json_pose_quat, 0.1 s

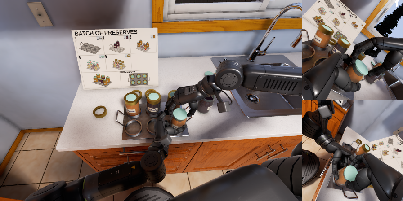R 320 -245 112, 0 0 -100, 50 87 0, 51, tips 15 14 124, 24 80 125, 6 81 125, -10 43 56, -22 42 51. L 321 -239 69, 23 -93 -28, -97 -24 0, 65, tips 15 -7 124, 24 -86 125, 6 -88 125, -10 -40 66, -21 -39 59. Base. Head -20 50. Camera 63 -29 565, 61 -22 -76, -34 -94 0
{"right": {"position": [0.320, -0.245, 0.112], "rotation": [0.001, -0.256, -0.967, -0.001], "gripper": 0.051, "thumb": [0.015, 0.014, 0.124], "index": [0.024, 0.080, 0.125], "middle": [0.006, 0.081, 0.125], "ring": [-0.010, 0.043, 0.056], "little": [-0.022, 0.042, 0.051]}, "left": {"position": [0.321, -0.239, 0.069], "rotation": [0.371, 0.627, -0.494, 0.474], "gripper": 0.065, "thumb": [0.015, -0.007, 0.124], "index": [0.024, -0.086, 0.125], "middle": [0.006, -0.088, 0.125], "ring": [-0.010, -0.040, 0.066], "little": [-0.021, -0.039, 0.059]}, "base": [0.000, 0.000, 0.000], "head": [-0.351, 0.868]}

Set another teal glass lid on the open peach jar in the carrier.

{"right": {"position": [0.321, -0.245, 0.123], "rotation": [0.001, -0.256, -0.967, 0.000], "gripper": 0.053, "thumb": [0.015, 0.013, 0.124], "index": [0.024, 0.082, 0.125], "middle": [0.006, 0.083, 0.125]}, "left": {"gripper": 0.046, "thumb": [0.015, -0.015, 0.124], "index": [0.024, -0.079, 0.125], "middle": [0.006, -0.081, 0.125], "ring": [-0.010, -0.040, 0.065]}}
